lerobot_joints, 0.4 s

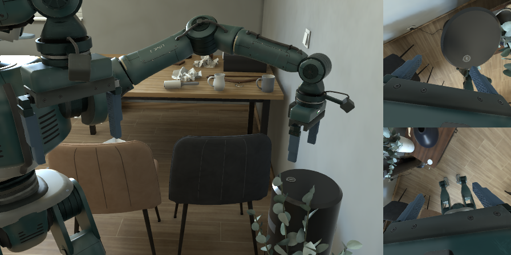R joints 134 7 -102 73 -47 98 -115, 416 15 1240, 0 0 -100, 0 -100 0, 110. L joints -41 124 17 63 125 -79 -4, 461 572 1051, -1 1 -100, 17 -98 -1, 110. Torso joints 408. Camera 881 -168 1481, -68 59 -42, 66 75 0
{"right_j1.pos": 133.9, "right_j2.pos": 6.7, "right_j3.pos": -102.0, "right_j4.pos": 73.2, "right_j5.pos": -46.7, "right_j6.pos": 97.5, "right_j7.pos": -115.4, "right_grip.pos": 100, "left_j1.pos": -40.7, "left_j2.pos": 123.8, "left_j3.pos": 17.2, "left_j4.pos": 62.6, "left_j5.pos": 125.4, "left_j6.pos": -79.5, "left_j7.pos": -3.9, "left_grip.pos": 100, "t1.pos": 407.9}

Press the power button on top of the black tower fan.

{"right_j1.pos": 133.9, "right_j2.pos": 6.7, "right_j3.pos": -102.0, "right_j4.pos": 73.1, "right_j5.pos": -46.7, "right_j6.pos": 97.6, "right_j7.pos": -115.4, "right_grip.pos": 100, "left_j1.pos": -42.0, "left_j2.pos": 123.7, "left_j3.pos": 17.4, "left_j4.pos": 62.5, "left_j5.pos": 125.5, "left_j6.pos": -78.5, "left_j7.pos": -3.8, "left_grip.pos": 100, "t1.pos": 407.8}
